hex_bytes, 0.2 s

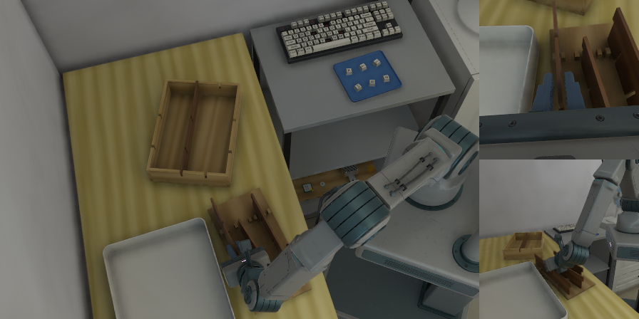R -78 1382 507, -32 62 72, 92 1 40, 14. Camera 1451, -4 87 48, 100 5 0

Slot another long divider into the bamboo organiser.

7FC7FD801800800800FF3
